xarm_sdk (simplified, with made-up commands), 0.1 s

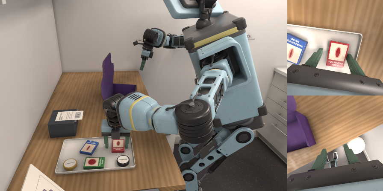R 425 -235 950, 22 0 -98, 2 -100 0, 51. L 437 390 817, 2 -12 -99, -98 -18 0, 72. Base. Camera 252 1070 1409, 11 -89 -45, -99 -14 4
right.set_servo_cartesian([425.1, -235.0, 949.9, -179.9, -12.5, 1.0])
right.set_gripper_position(391)
left.set_servo_cartesian([436.6, 389.6, 817.2, 180.0, -7.3, -79.8])
left.set_gripper_position(554)
base.move(0.0, 0.0, 0.0)

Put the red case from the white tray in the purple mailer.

right.set_servo_cartesian([425.1, -235.0, 949.8, -179.9, -12.5, 1.0])
left.set_servo_cartesian([436.8, 388.7, 817.2, 180.0, -7.3, -79.8])
left.set_gripper_position(309)
